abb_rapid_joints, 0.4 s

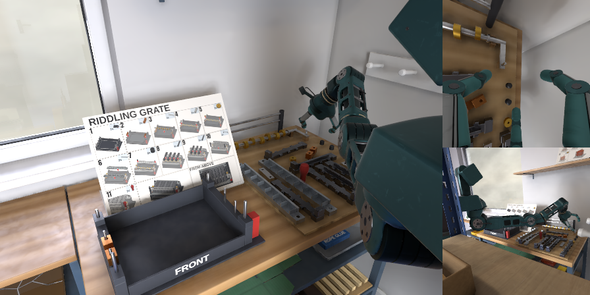R joints 23 79 38 34 -94 66, 766 -226 116, 58 -28 -76, -12 -96 27, 96, tips 0 -57 153, 49 28 152, -48 28 152. Torso joints 414. Base. Camera -205 324 562, 87 -15 -46, -18 -98 -1
MoveAbsJ [22.7,79.5,38.4,34.5,-93.9,65.7], vmax, fine, tool0;
g_MoveTo 96.0;
Set_thumb [0.0,-57.0,152.7];
Set_index [48.5,28.0,152.3];
Set_middle [-48.4,27.9,152.2];
Set_torso [414.1];
Set_base [0.0,0.0,0.0];

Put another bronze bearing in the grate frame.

MoveAbsJ [25.6,76.9,40.3,47.9,-90.3,89.5], vmax, fine, tool0;
g_MoveTo 96.5;
Set_thumb [0.0,-56.4,152.7];
Set_index [49.0,28.0,152.3];
Set_middle [-48.8,27.9,152.2];
